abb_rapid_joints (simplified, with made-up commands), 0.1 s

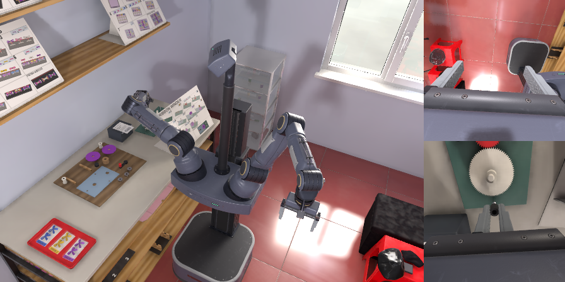R joints 98 52 -53 68 58 68 24, -233 -653 70, 0 0 -100, -6 100 0, 14. L joints 28 1 2 79 -18 91 -28, 341 463 408, 0 0 -100, 0 -100 0, 110. Torso joints 535. Base. Camera 1201 487 1441, -70 -32 -64, -44 90 4
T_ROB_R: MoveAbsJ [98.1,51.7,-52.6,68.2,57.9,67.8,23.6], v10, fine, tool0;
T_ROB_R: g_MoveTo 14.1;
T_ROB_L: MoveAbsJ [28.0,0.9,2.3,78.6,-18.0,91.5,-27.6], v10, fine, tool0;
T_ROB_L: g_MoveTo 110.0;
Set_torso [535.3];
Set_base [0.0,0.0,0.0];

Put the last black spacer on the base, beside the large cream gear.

T_ROB_R: MoveAbsJ [98.3,52.3,-52.3,68.3,58.3,67.2,23.4], v40, fine, tool0;
T_ROB_R: g_MoveTo 8.4;
Set_base [0.0,0.1,0.0];
